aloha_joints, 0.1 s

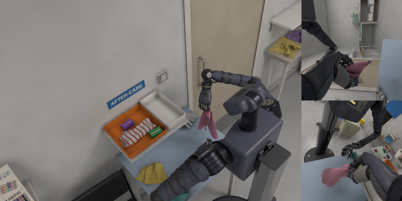R joints 65 42 -54 103 111 -98 -66, 424 -141 413, 0 0 -100, -61 79 0, 1, tips 18 40 123, 21 57 125, 4 56 124, -12 52 122, -27 55 110. L joints 32 53 -89 123 40 5 -58, 316 -8 241, 62 -60 -51, 48 80 -35, 50, tips 15 -15 124, 21 -79 125, 4 -80 125, -13 -79 122, -27 -82 109. Torso joints 880. Base. Camera -385 778 1763, 60 -37 -71, -63 -77 -13
[0.560, 0.923, -1.554, 2.144, 0.695, 0.094, -1.020, 0.52, 0.015, -0.015, 0.124, 0.021, -0.079, 0.125, 0.004, -0.080, 0.125, -0.013, -0.079, 0.122, -0.027, -0.082, 0.109, 1.132, 0.732, -0.951, 1.800, 1.935, -1.717, -1.148, 0.01, 0.018, 0.040, 0.123, 0.021, 0.057, 0.125, 0.004, 0.056, 0.124, -0.012, 0.052, 0.122, -0.027, 0.055, 0.110, 0.880, 0.000, 0.000, 0.000]

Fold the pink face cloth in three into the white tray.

[0.485, 0.927, -1.468, 2.149, 0.761, 0.093, -0.975, 0.51, 0.015, -0.014, 0.124, 0.021, -0.079, 0.125, 0.004, -0.079, 0.125, -0.013, -0.079, 0.122, -0.027, -0.082, 0.109, 1.129, 0.730, -0.951, 1.810, 1.934, -1.711, -1.137, 0.00, 0.017, 0.047, 0.121, 0.020, 0.052, 0.123, 0.004, 0.056, 0.124, -0.012, 0.052, 0.122, -0.027, 0.056, 0.110, 0.880, 0.000, 0.000, 0.000]
